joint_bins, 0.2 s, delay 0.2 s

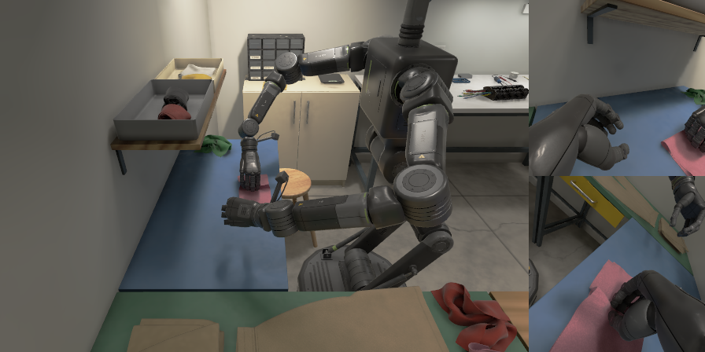R joints 80 16 -122 69 -39 33 103, 459 3 814, 0 3 -100, -9 100 3, 1, tips 16 41 122, 21 57 124, 4 58 124, -12 56 122, -28 57 110. L joints 46 68 -72 88 -26 23 141, 495 280 931, 6 -73 -68, -97 10 -20, 23, tips 15 -28 124, 21 -65 125, 4 -66 125, -13 -66 121, -28 -68 109. Torso joints 369. Base. Camera 430 1033 1538, -1 -84 -55, -100 1 0

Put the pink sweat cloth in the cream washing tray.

134 131 128 135 129 128 131 1 128 128 128 128 127 127 128 128 128 128 128 128 128 128 128 128 128 128 128 128 128 128 60 128 128 128 128 128 128 128 128 128 128 128 128 128 128 128 128 128 128 128
